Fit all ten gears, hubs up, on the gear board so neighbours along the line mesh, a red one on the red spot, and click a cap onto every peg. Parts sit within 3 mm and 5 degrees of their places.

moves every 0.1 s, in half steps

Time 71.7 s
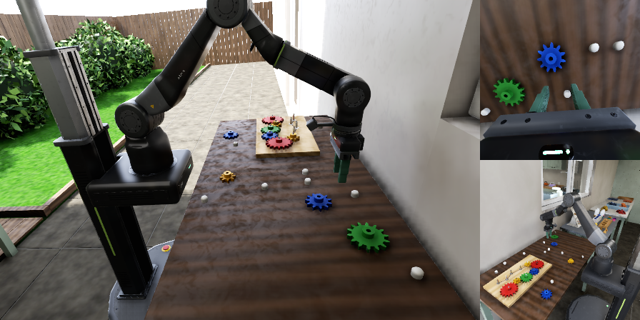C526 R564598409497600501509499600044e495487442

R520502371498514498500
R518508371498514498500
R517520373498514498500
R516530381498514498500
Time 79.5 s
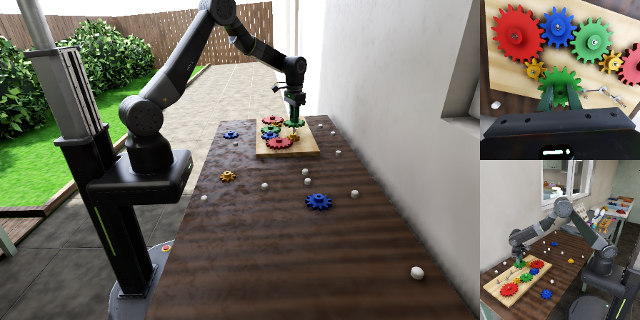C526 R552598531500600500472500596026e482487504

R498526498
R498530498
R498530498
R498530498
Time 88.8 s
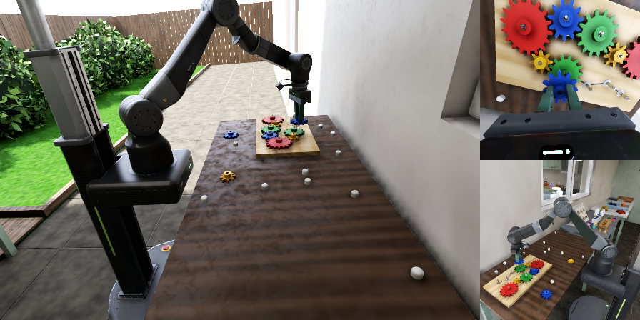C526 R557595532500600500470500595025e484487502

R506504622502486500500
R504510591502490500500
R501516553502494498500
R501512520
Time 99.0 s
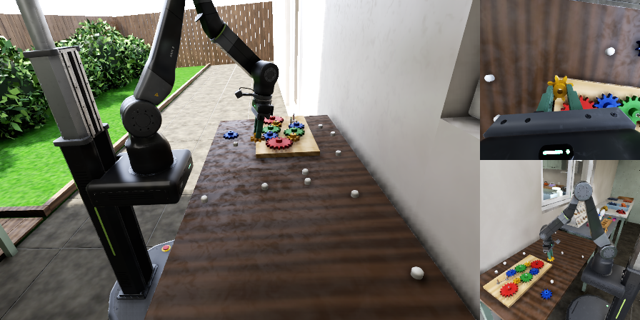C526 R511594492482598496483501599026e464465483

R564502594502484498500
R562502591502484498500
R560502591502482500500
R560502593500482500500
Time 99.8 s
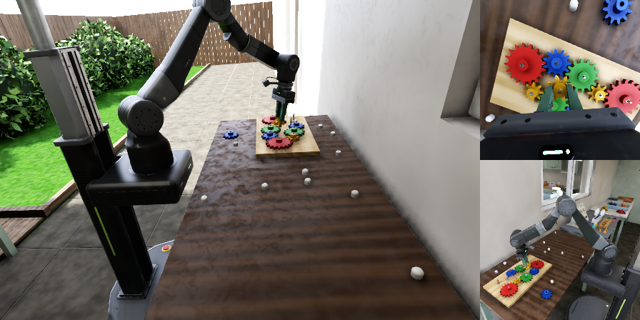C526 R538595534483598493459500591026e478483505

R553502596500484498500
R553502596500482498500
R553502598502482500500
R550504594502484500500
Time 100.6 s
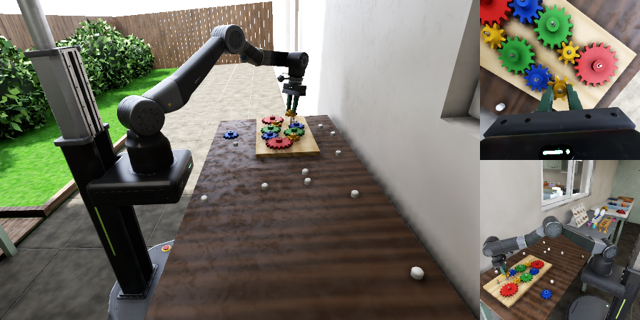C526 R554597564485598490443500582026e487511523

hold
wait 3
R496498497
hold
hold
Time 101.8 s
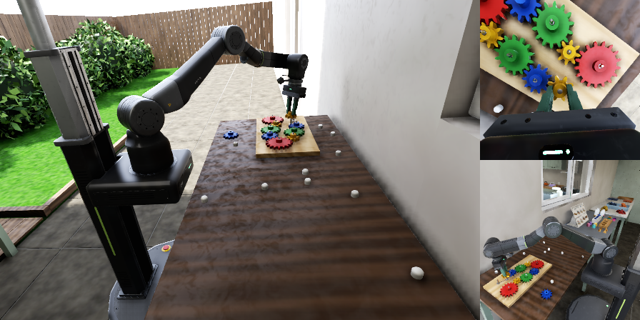C526 R554600563485598491444499583026e488512524

R498532498
R498530498500500500500
R498526498
R498520498
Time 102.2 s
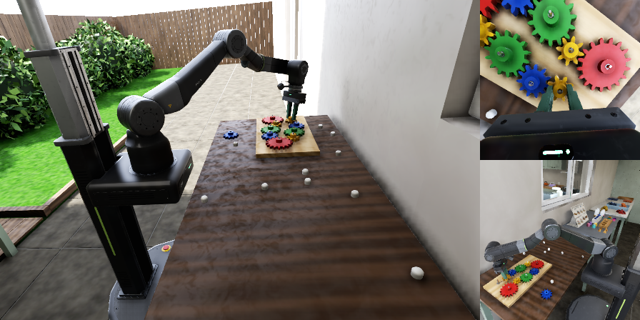C526 R554606563485598490444500583026e489515525

R498512498
R498506500
hold
hold
R498500498500500500518
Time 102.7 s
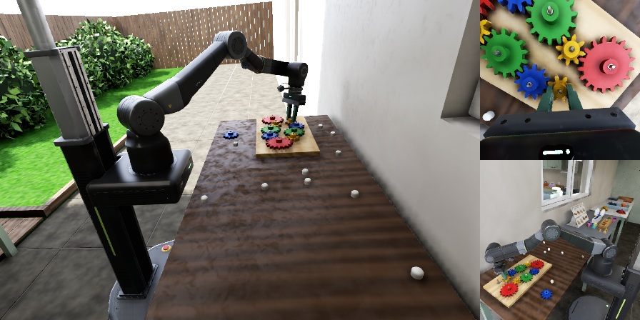C526 R554608563485598490444500583026e489516525

hold
hold
hold
hold
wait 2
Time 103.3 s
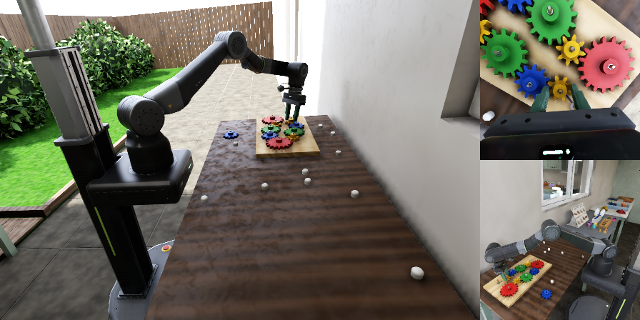C526 R554608563485598490444500583044e489516525

hold
R496480499
R490460497500498498500
R461450493503496496500
R429458488505496497500
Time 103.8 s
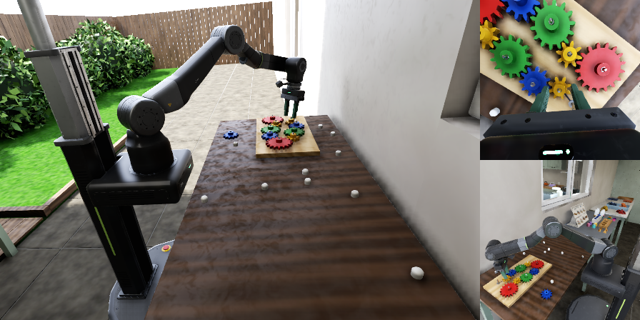C526 R551602563486599491442500582044e486508523

R409472484505496495500
R403488483503496494500
R401496482503494496500
R401500482503494496500
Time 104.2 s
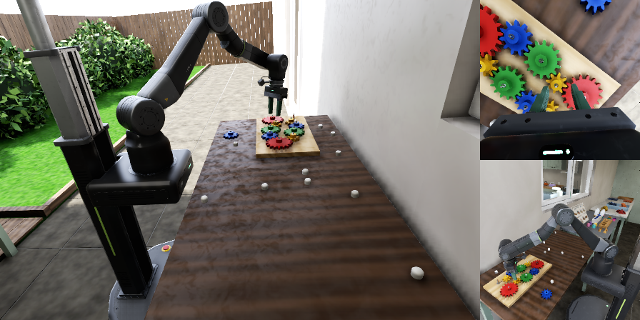C526 R531598560490599493440500580044e472490520

R399500482503496494500
R399500482505496495500
R399500482505494497500
R401502482505494497500
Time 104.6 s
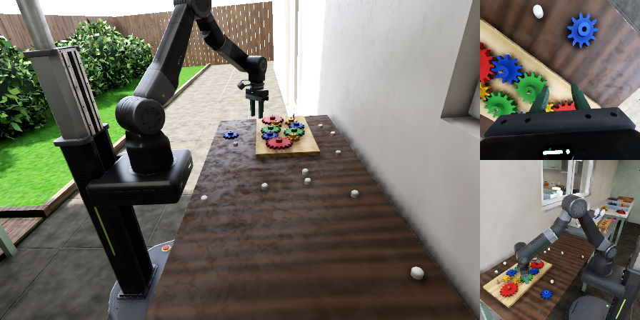C526 R509598556495600496437500577044e459478516

R401506482503496496500
R401510482503496496500
R403520485505494497500
R411528486505494497500
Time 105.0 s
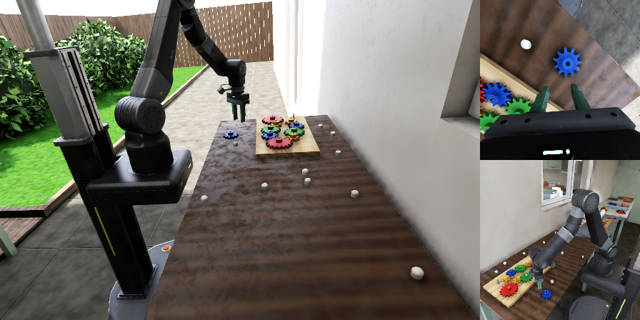C526 R488600553498600498434500575044e447471514

R439534488503496496500
R467532493502498498500
R486522496
hold
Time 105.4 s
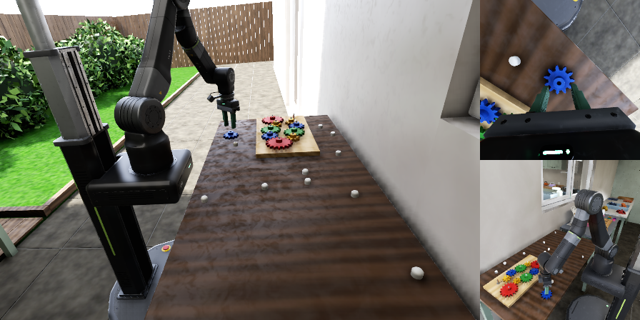C526 R479606552500600500432500574044e444471516

hold
hold
R499526496
R497550492
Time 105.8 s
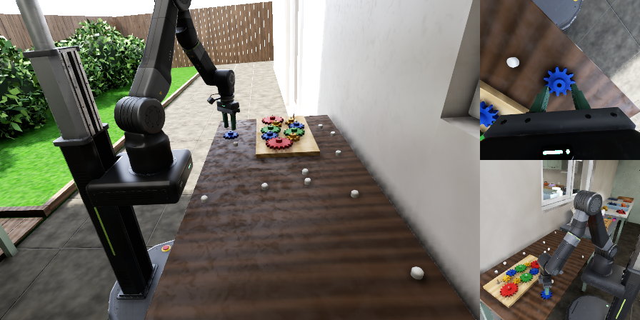C526 R479610551500600500432500574044e444472518

R497548494
R499526496
R498510498
R500504498
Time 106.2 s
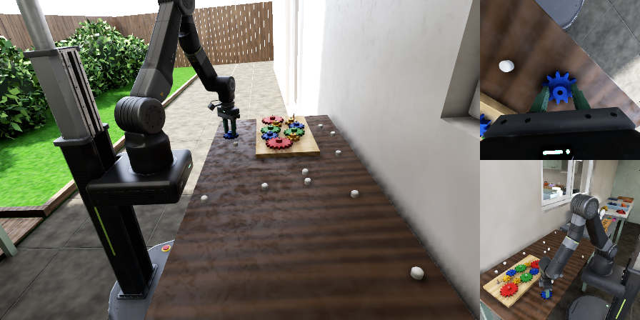C526 R479615551500600500432500574044e446476522

hold
R500502498500500500460
R498502498500500500460
R498502500500500500460
hold
R500500498500500498465
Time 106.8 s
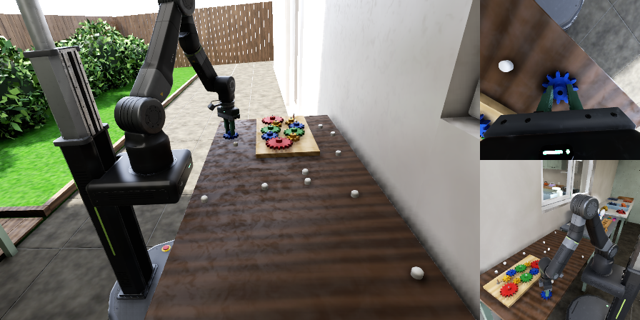C526 R479615551500600500432500574026e446476522

hold
hold
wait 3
R500478500
R506452501502502500500
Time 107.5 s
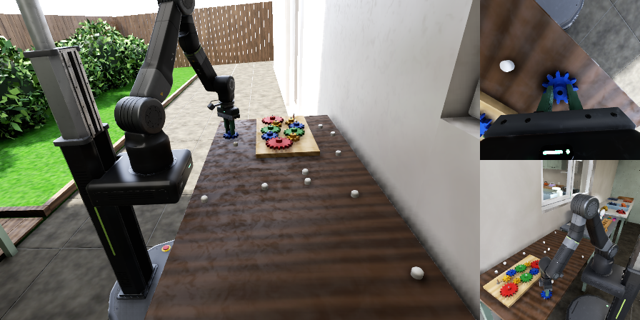C526 R479613551500600500432501574026e446475521

R527430508502506500500
R554426516500508500500
R579440525498508502500
R595460529500510500500
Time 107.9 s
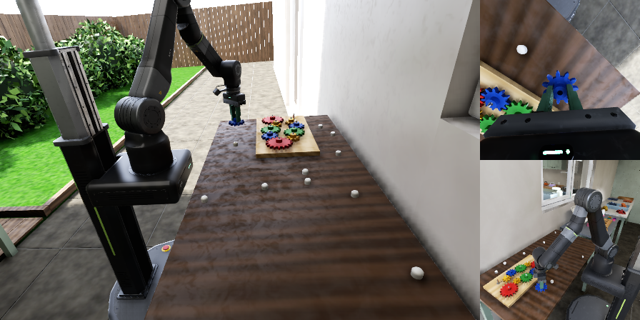C526 R490598554500600500436500577026e447470513

R603480532500510500500
R607488533500508498500
R607496533500508498500
R607500533500510498500
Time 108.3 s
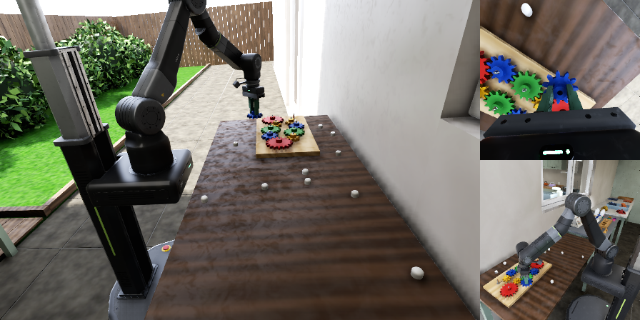C526 R510595561500600500441500581026e458477516

R607502533500510500500
R607502533500508500500
R605500532502508498500
R604500534502508498500
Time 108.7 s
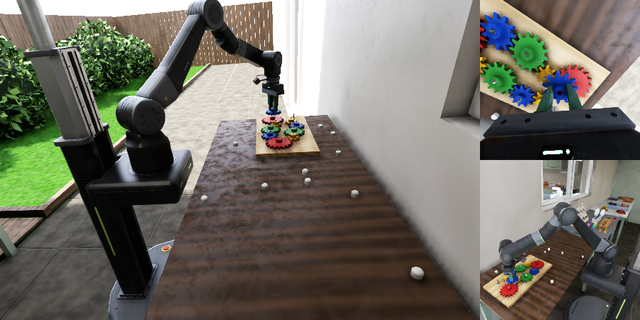C526 R536595569499600500447500585026e471491521

R604502534500510498500
R601506532500510498500
R576510522
R549514513502504498500
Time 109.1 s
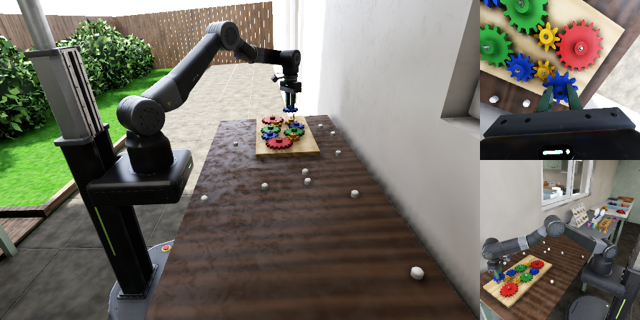C526 R555596575500600499452500588026e483509526

R521510507
hold
hold
hold
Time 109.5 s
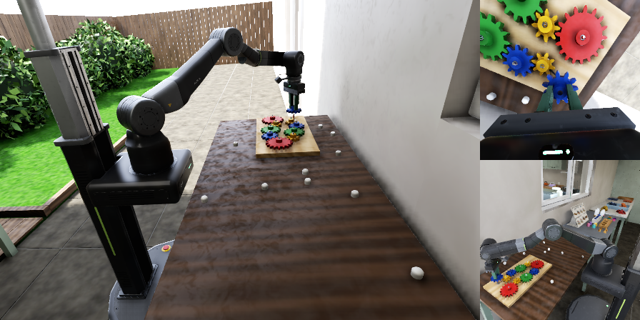C526 R559597576500600500453500588026e485513527

hold
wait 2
R498508498498500502500
R498518498
R498526500
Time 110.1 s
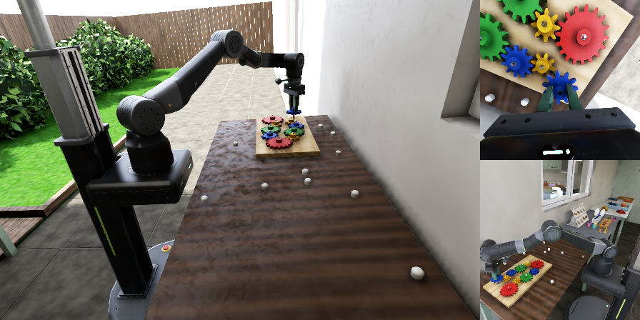C526 R559599576499600499453500588026e486515528

R498528500
R496530497
R498530498
R498526498
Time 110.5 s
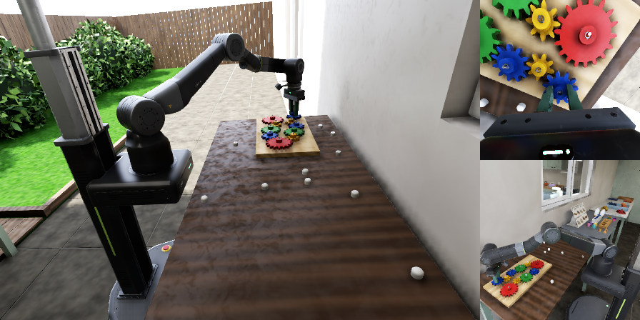C526 R559606576499600499453501588026e487518528

R498520498
R498512498
hold
R498502500
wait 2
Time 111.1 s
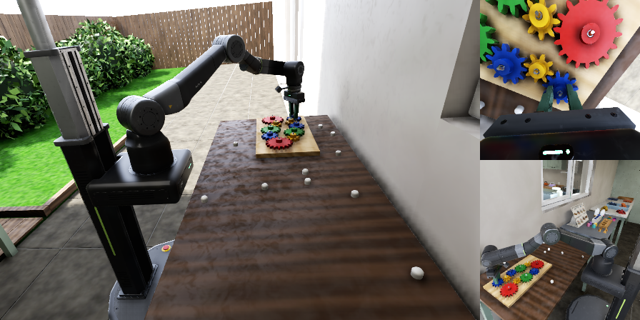C526 R559609577499600499453501588026e487519529

hold
R498502498500500500518
hold
hold
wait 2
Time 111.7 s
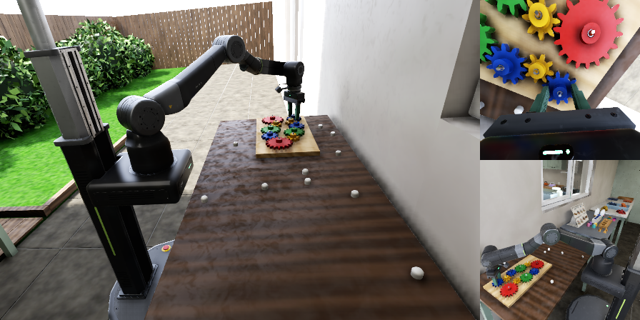C526 R559609576499600499453501588044e487519529

hold
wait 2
R498476498502500498494
R507454493503502496500
R536446477505504491500
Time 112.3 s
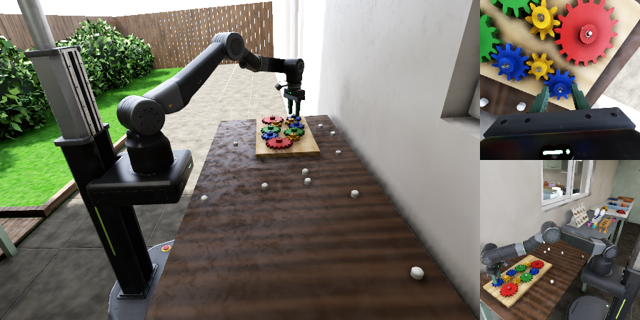C526 R560604576501600500454500589044e486516528

R568458461508506485500
R590474448508508483500
R592496444508508483500
R590522446509506481500
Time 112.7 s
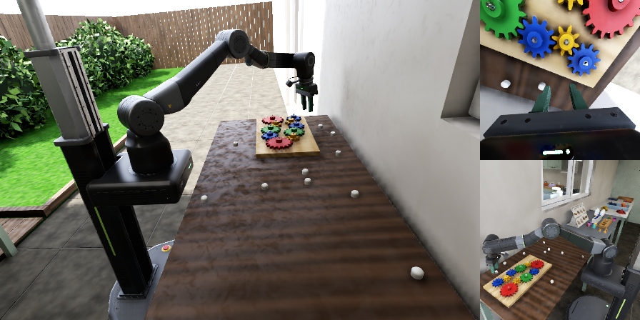C526 R578598566512599505459500591038e492515521

R581538453509506481500
R553546469506506485500
R524542485506504489500
R505524497
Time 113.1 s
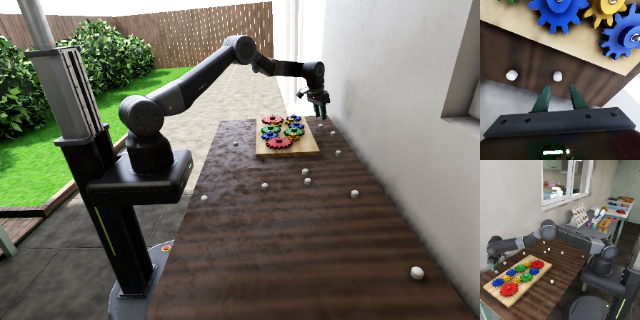C526 R590607560523597510462500592038e497520517

R498508498
hold
hold
R495528495
